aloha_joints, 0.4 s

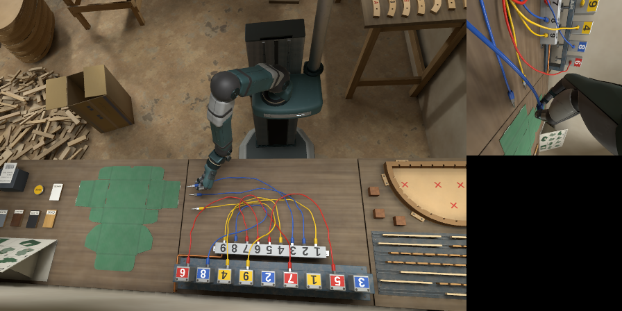R joints 42 41 130 -51 -63, 437 -373 105, 5 -77 -64, 100 6 0, 1, tips 13 35 125, 16 59 126, 7 44 68. Torso joints 700. Base. Camera 811 -19 1388, -37 -14 -92, -2 99 -14
[0.735, 0.719, 2.267, -0.882, -1.103, 0.01, 0.013, 0.035, 0.125, 0.016, 0.059, 0.126, 0.007, 0.044, 0.068, 0.700, 0.000, 0.000, 0.000]

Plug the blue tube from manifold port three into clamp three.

[0.552, 0.559, 2.389, -0.798, -1.173, 0.00, 0.016, 0.053, 0.119, 0.019, 0.041, 0.119, 0.007, 0.044, 0.064, 0.700, 0.000, 0.000, 0.000]
